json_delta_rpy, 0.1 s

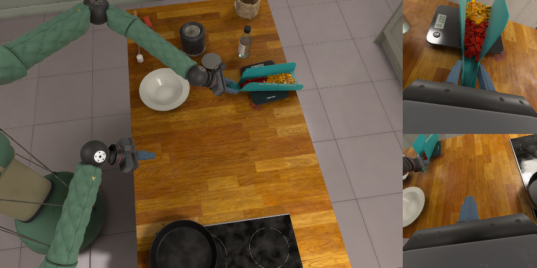R 687 318 195, 59 50 -64, 64 -77 0, 0. L 820 810 34, 67 43 -60, 55 -84 1, 37. Camera 1035 34 1240, -19 38 -91, 91 41 -2

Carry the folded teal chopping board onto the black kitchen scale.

{"left": {"position": {"x": 0.0, "y": 0.6, "z": -0.4}, "rotation": {"roll": -0.3, "pitch": 0.6, "yaw": 0.0}, "grip": 0.26}}
